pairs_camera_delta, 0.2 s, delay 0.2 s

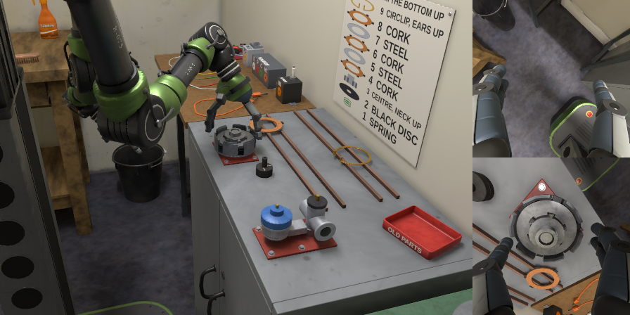R -7 -73 1195, -2 87 50, -93 -19 30, 120, tips 0 -69 145, 12 67 147, -12 69 147. L -395 -48 1587, 21 56 80, 83 34 -45, 126, tips 0 75 145, 12 -74 147, -12 -74 147. Base. Camera 1500, 2 -86 -50

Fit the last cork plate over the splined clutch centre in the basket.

R: position x=+25 y=-42 z=+20 rotation rx=+0.1 ry=-6.2 rz=-3.6 grip=+1 thumb thumb_x=+0 thumb_y=+0 thumb_z=+0 index index_x=+0 index_y=+0 index_z=+0 middle middle_x=+0 middle_y=+0 middle_z=+0 | L: position x=+0 y=+0 z=+0
